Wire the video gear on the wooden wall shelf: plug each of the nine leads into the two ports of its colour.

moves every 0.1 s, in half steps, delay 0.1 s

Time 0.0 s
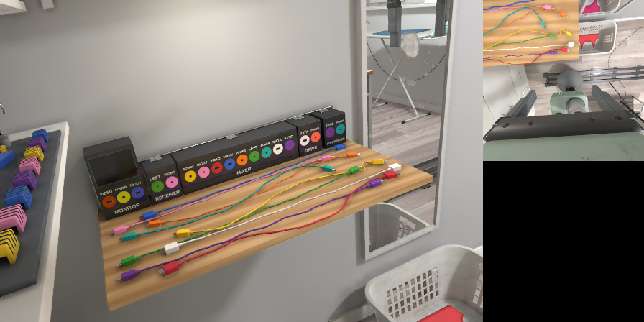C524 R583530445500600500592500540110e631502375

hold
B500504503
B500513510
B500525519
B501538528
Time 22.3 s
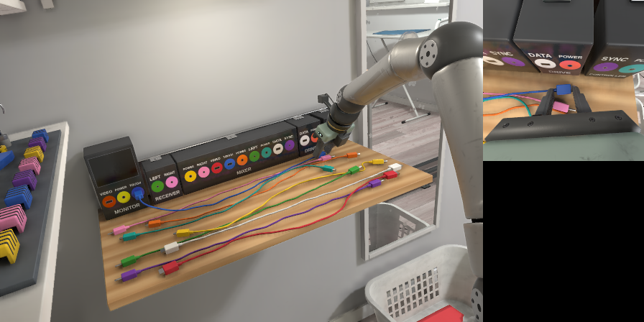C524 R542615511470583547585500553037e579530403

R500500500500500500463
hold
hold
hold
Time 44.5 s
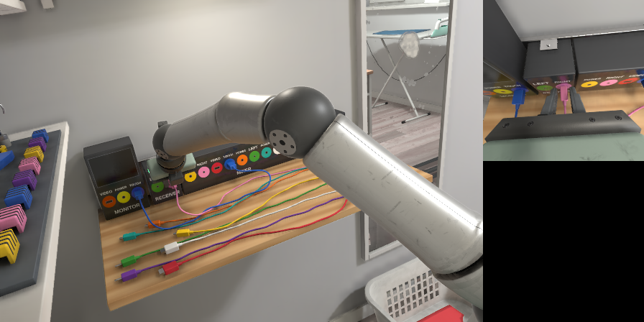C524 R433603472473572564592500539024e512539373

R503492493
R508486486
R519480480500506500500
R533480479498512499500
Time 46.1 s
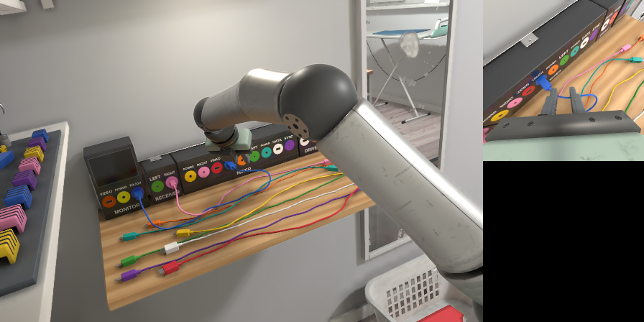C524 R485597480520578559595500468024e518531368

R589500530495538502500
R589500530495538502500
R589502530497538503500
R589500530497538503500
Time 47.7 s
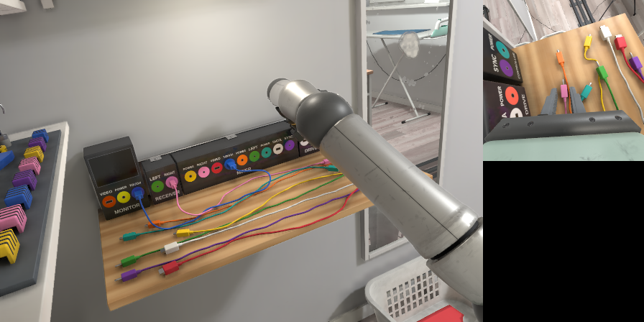C524 R544609498550587507515500401024e526551405

R500500500500500500500
hold
hold
hold
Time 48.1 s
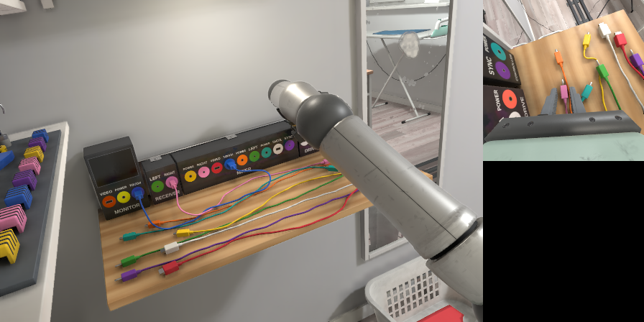C524 R545610499549587506513500401024e526552405

R502504501500496500496
R502508501500494500500
R500514500500494500500
R500520500500494500500
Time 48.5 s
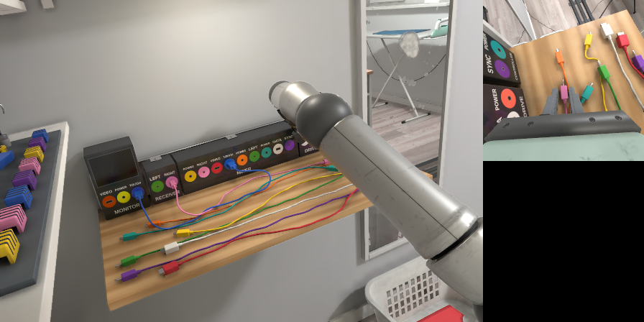C524 R545611499549587508516500401020e526551405

R502518501
R500514500
R500508500
hold
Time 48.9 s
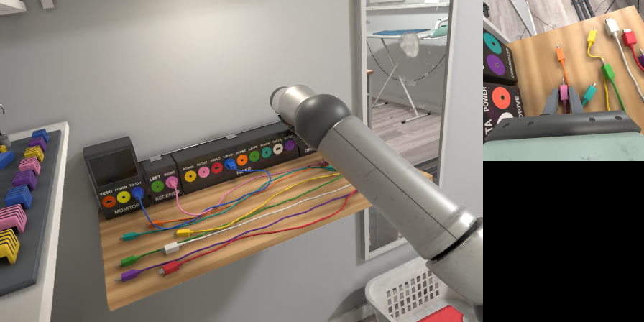C524 R545615499549587509518500402020e525551404

R500500500500500500480
hold
hold
hold
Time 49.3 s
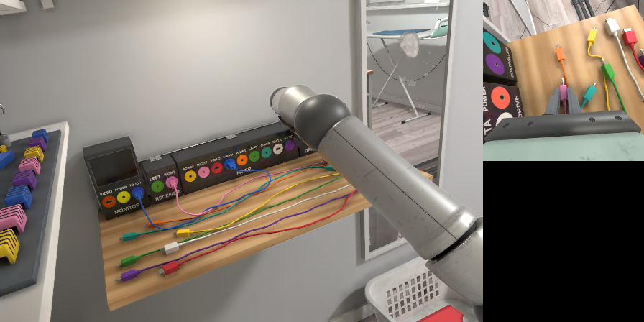C524 R545615499549587509518500402014e525551404

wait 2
R500488500500498500500
R496474498500496500500
R489460495500490500500
R479454493500482500500
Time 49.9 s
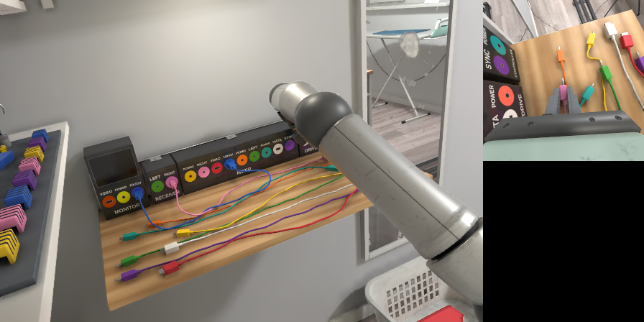C524 R544611498549587510520500402014e526550404

R468450488500474500500
R460452483500466500500
R450462479500464500500
R445472476500464500500
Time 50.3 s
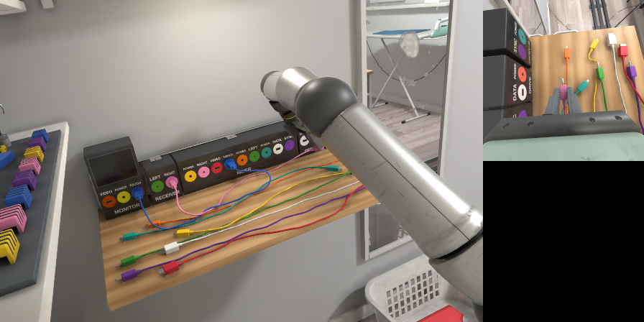C524 R537601495545587521541500409014e526542396

R439486476500462500500
R436496472500462500500
R432500471500464500500
R430500470500464500500
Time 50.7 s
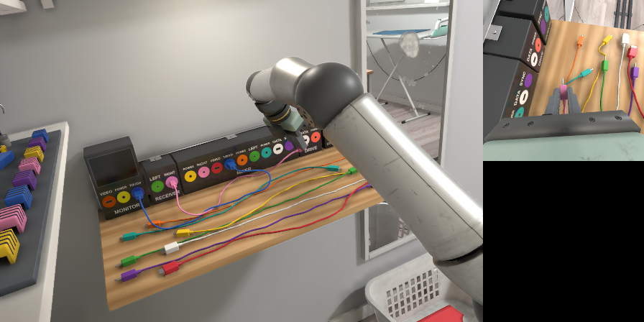C524 R523598490538587533566500424014e525535385

R432500471500462500500
R431500473500462500500
R431498473500464500500
R430500470500462500500
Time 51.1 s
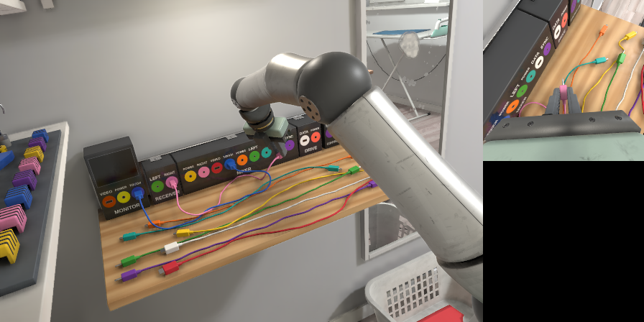C524 R507598483527587542584500446014e525530377

R431500468499462502500
R430500470499462502500
R432500471500464500500
R430500470500464500500
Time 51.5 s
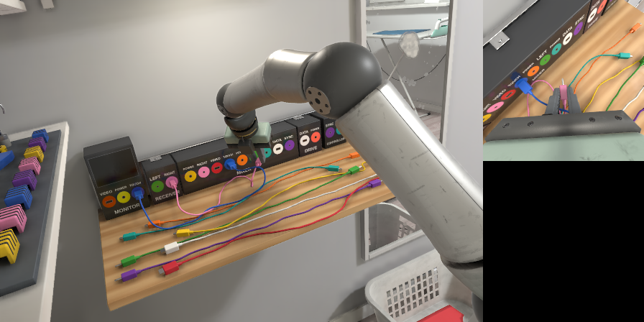C524 R492598477514587548596500473014e526526372

R428500469500462500500
R430500470500462500500
R433500469499462502500
R434502472499462502500
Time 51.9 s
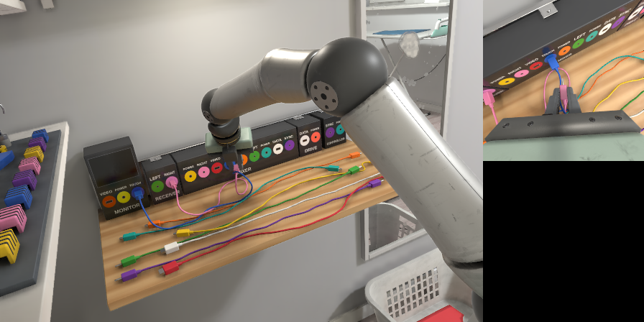C524 R476598470500587550600500501014e527525369

R441510481500464500500
R447518490500464500500
R459522504500468500500
R470520513499474502500
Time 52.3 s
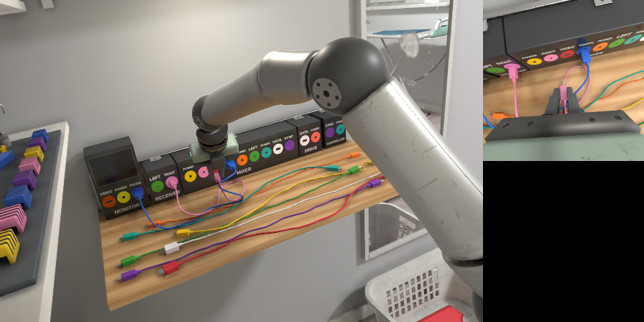C524 R464600466486587548596500529014e528525370

R479516517499484502500
R488508519502492501500
R493502510
R498500504
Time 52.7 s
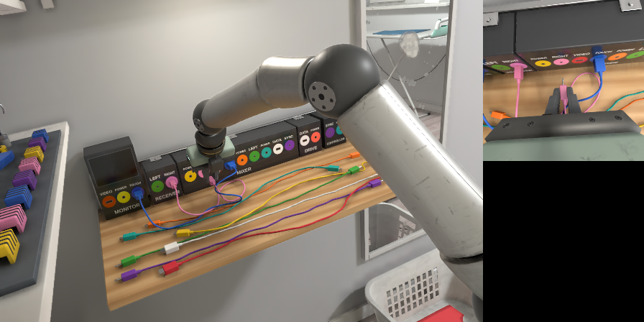C524 R460603470480586546592500539014e527527376

hold
hold
hold
R497500507
R493500517498500499500
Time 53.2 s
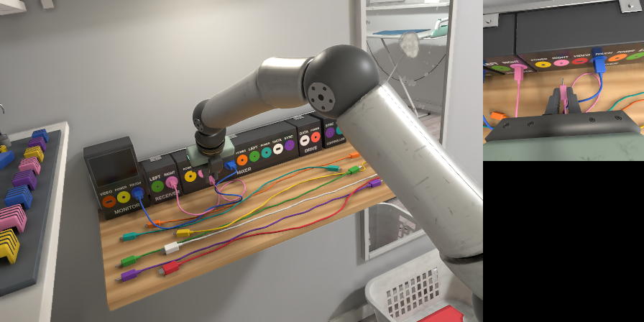C524 R460603470480586546592500539014e527528376

R490500524
R488500528
R488500528
R489500526
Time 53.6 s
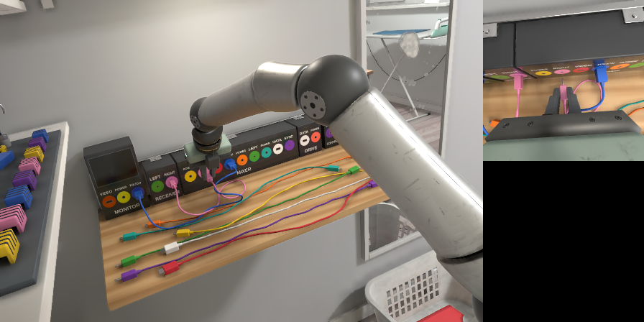C524 R457603476481587546592500539014e525531380

R491500520
R493498517
R494498513
R495498511
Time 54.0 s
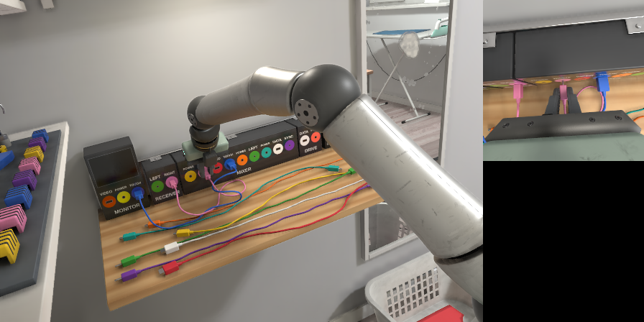C524 R456603479481587545592500539014e523535384

R496498509
hold
hold
R495498511
R493498517
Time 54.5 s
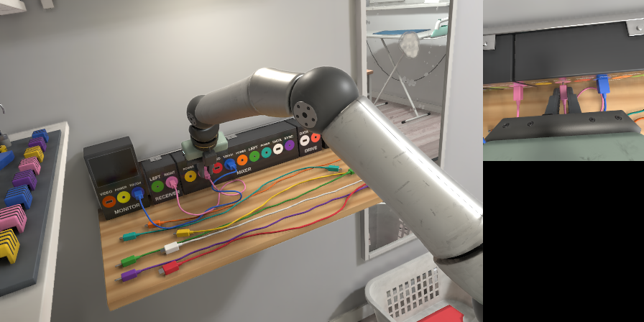C524 R456603480481587545592500539014e523536385

R490498522
R490500524
R491502520508498506500
R492504518512498507500
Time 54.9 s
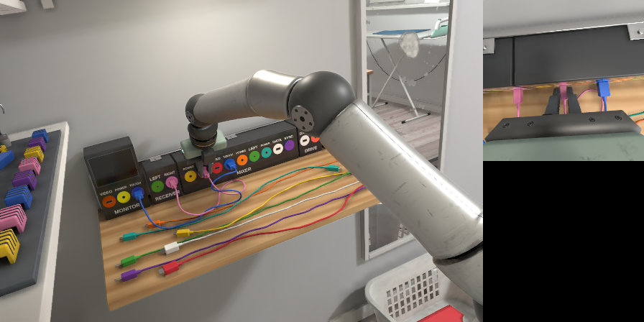C524 R455603481482588544592500539014e522538387

R493504517511500505500
hold
hold
R496502509
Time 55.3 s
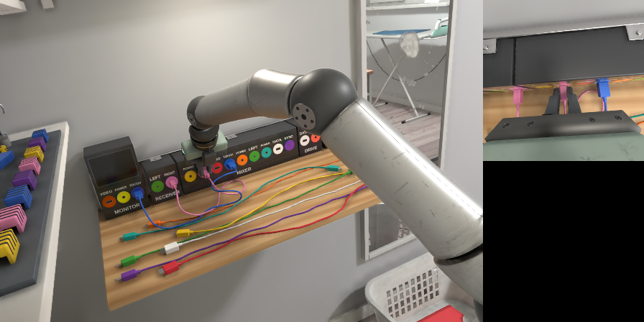C524 R455603481480586546592500539014e522537385

R497500503507500503510
hold
R497500501
hold
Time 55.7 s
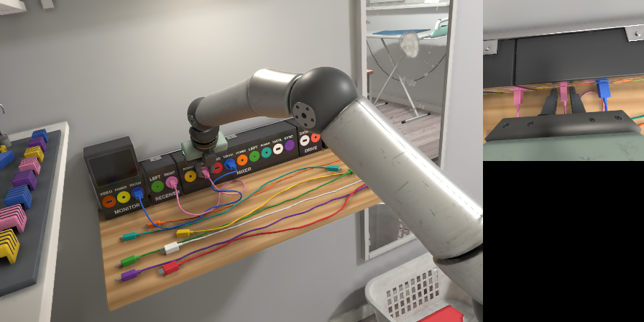C524 R455603482480585548592500539024e522536384

R501498498
R503492493
R508486486
R519480480500504500500
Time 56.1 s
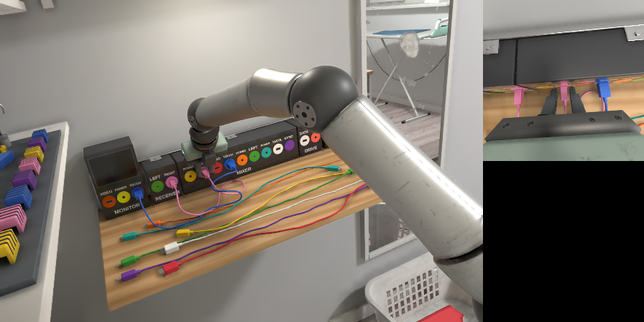C524 R455603481479585549592500539024e523535383

R535478480498512499500
R555480484498520499500
R573486492500528500500
R588492508500534500500
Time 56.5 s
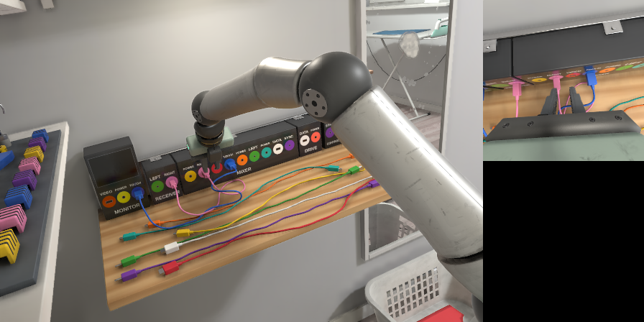C524 R462598477484585550595500531024e526529378

R594496519498536499500
R597500527498536499500
R597500527500536500500
R597500529498538499500
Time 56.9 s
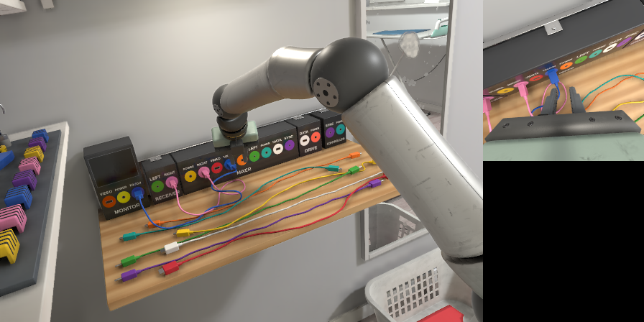C524 R483597481497585552600500505024e530525374

R597500529498538499500
R597502529500536500500
R597502527500536500500
R597500529498536499500
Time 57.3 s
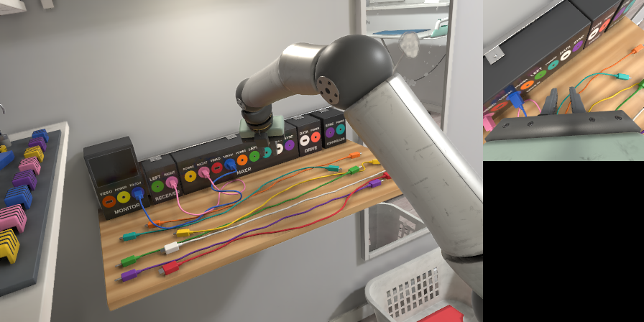C524 R504597487512585551597500477024e532525376

R597500529498536499500
R598500529500538500500
R597500527500538500500
R597500527500536500500
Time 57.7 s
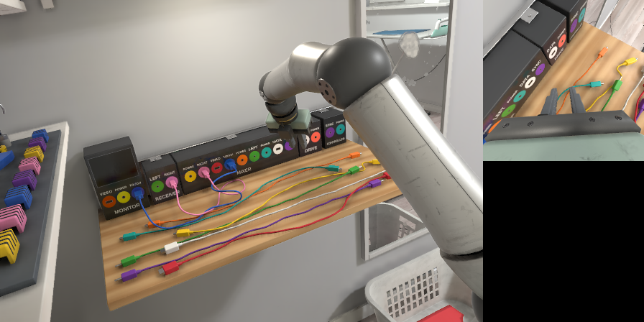C524 R526597493525586545587500450024e533527381

R595500528500536500500
R593502527500536500500
R591506526498536499500
R578514521499536502500
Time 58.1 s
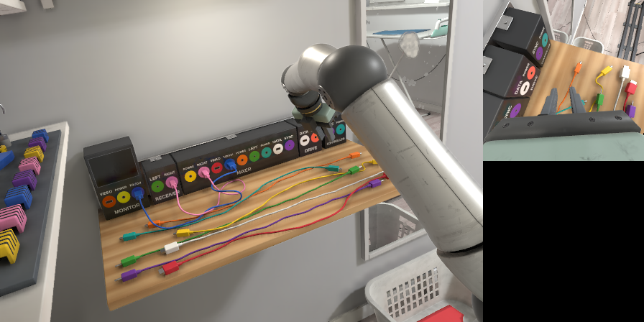C524 R547597499536586536570500428024e534531389

R561526515499536502500
R544536508500536500500
R530544506500534500500
R520540504500528500500
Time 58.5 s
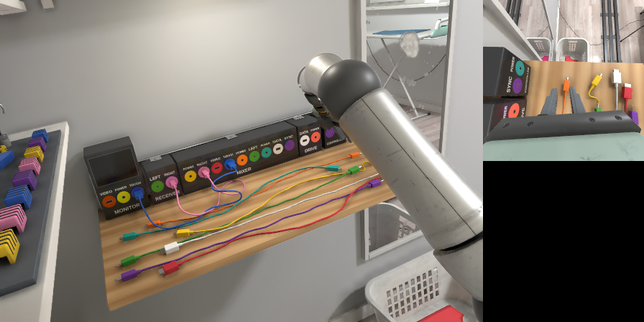C524 R562603502544587524547500412024e535538399

R516528503500522500500
R509514499500512500500
hold
R498500499
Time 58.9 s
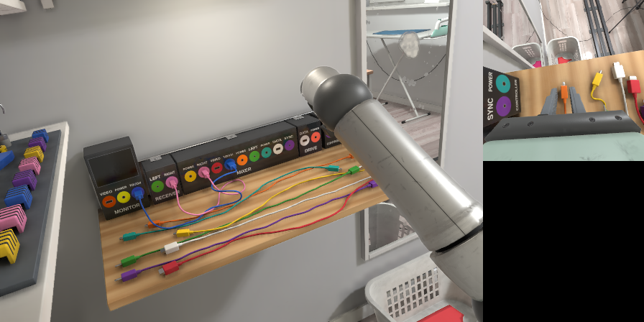C524 R565609503547587516532500405024e534544404

hold
hold
R500508500500502500500
R502514501
R502520501500502500500
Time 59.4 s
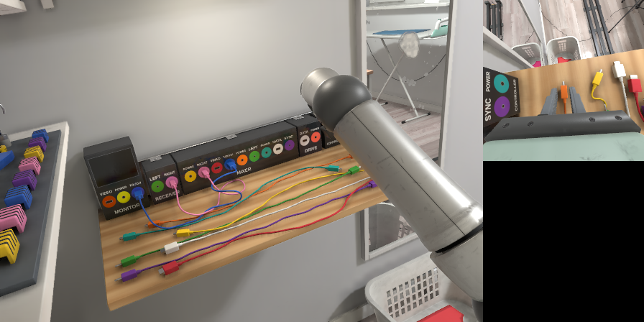C524 R565610503547587516531500405024e534544405

R501520498500502500500
R500518500500502500500
R500514500
R500508500
